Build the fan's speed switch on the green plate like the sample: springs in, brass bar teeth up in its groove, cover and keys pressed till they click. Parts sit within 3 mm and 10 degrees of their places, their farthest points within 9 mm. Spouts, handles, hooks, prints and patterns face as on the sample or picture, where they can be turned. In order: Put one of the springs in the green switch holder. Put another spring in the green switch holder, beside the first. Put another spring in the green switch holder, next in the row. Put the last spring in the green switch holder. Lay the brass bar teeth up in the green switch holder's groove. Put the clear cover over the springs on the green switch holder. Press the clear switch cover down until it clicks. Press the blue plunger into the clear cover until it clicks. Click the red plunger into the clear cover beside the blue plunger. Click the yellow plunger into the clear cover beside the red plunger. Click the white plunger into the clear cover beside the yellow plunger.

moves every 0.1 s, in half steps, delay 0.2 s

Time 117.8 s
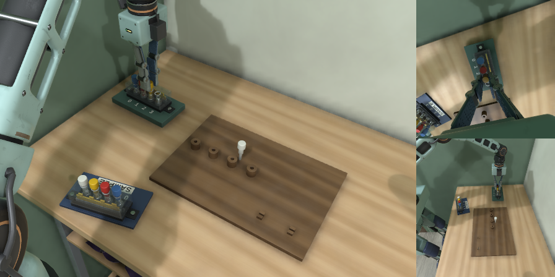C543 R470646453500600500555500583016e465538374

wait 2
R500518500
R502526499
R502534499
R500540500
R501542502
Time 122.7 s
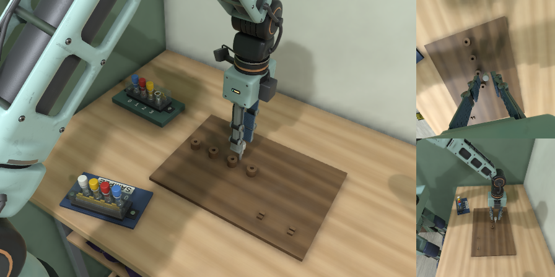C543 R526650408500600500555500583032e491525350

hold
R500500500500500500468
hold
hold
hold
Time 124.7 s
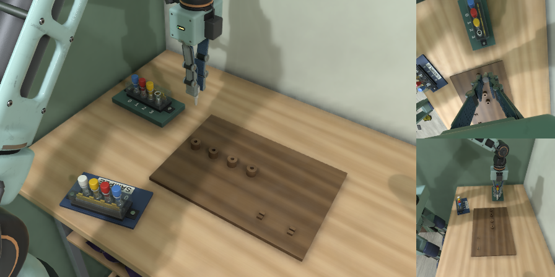C543 R497630431501600499555500583016e477521355

R425506564
R436510553
R453516539
R474514522
hold
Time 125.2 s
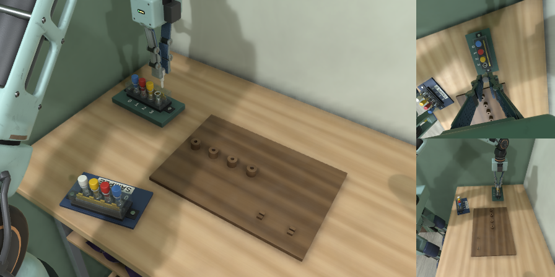C543 R477632448500600499556500583016e468529367

R500500500
hold
hold
R498516501
R499530503
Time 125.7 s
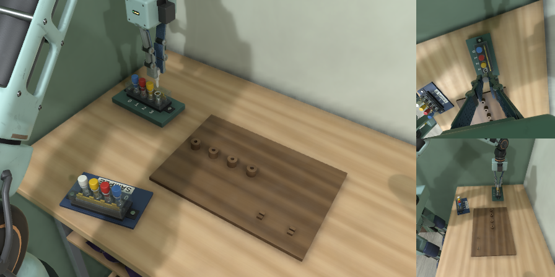C543 R476633449500600500556500583016e467531369

R501538502
R500536500e493512509
R499530498
R500524500
R502520499
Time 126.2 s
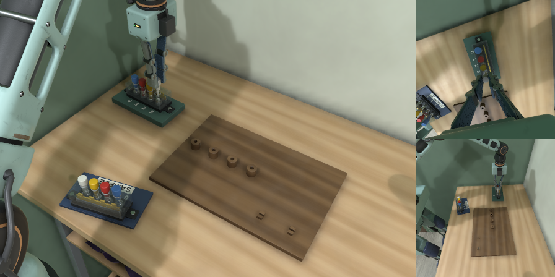C543 R475642450500600500556500583016e467534371

R500518500
R500516500
R500514500
hold
R500510500
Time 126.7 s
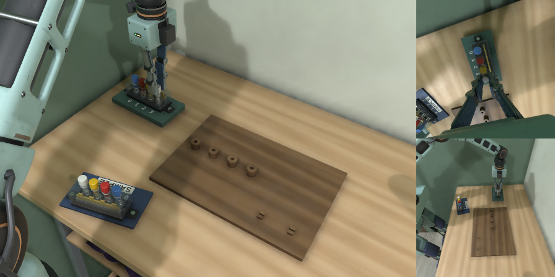C543 R475646450500600500556500583016e467536373

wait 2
R500518500
R500528500
R500534500
R500538500
R500542500
hold
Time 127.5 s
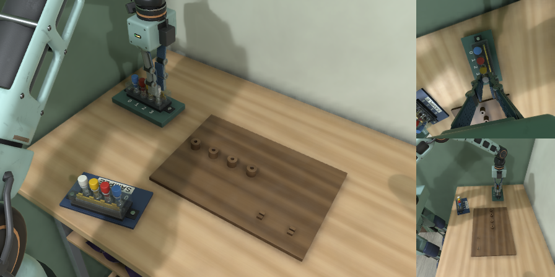C543 R475646450500600500556500583016e467537373

R500536500
R500526500
R500516500
R500506500
R500504500
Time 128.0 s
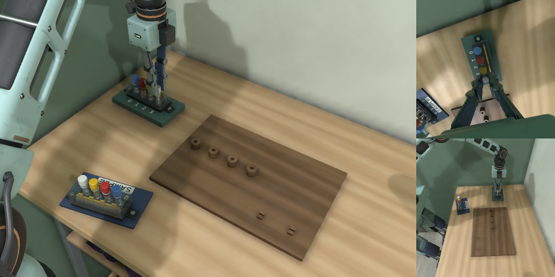C543 R475646450500600500555500583016e467537373

hold
hold
R500504500500500500524
hold
hold
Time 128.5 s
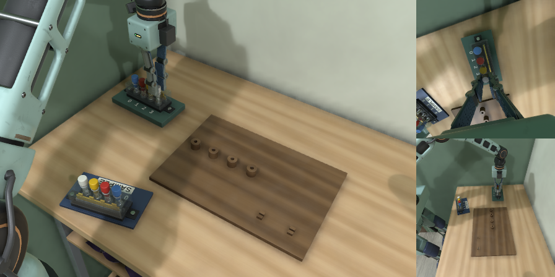C543 R475646450500600500555500583016e467537373

R500500500
hold
hold
R500488500
R500470500
R498444501
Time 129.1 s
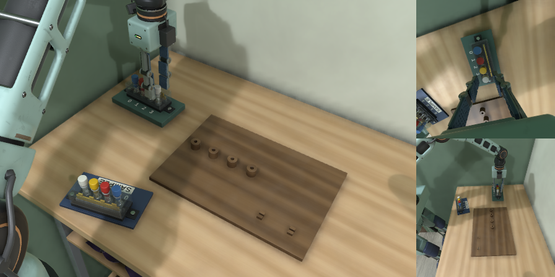C543 R475647450500600500555500583040e467537373

R496420502
R483410507
R464420513
R455450517
R459486515
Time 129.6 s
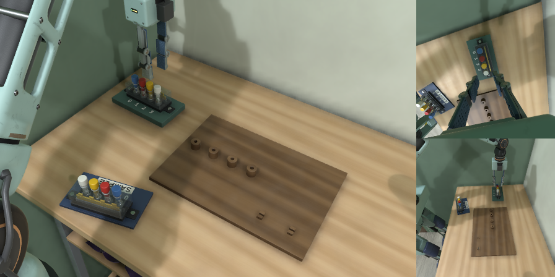C543 R475633450500600500556500583040e465530368

R470506511
hold
hold
hold
hold
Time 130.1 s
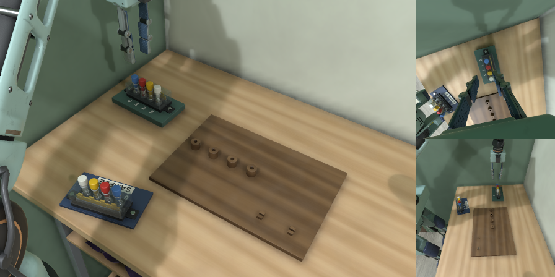C543 R465624453500600500555500583040e461530369

hold
hold
hold
hold
hold
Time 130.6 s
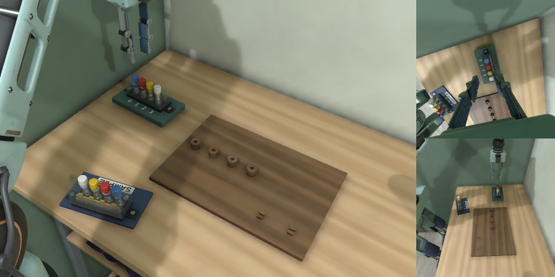C543 R465624453500600500555500583040e461530369

hold
hold
hold
hold
hold
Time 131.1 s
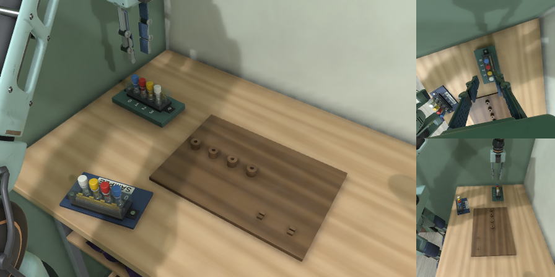C543 R465624453500600500555500583040e461530369

done
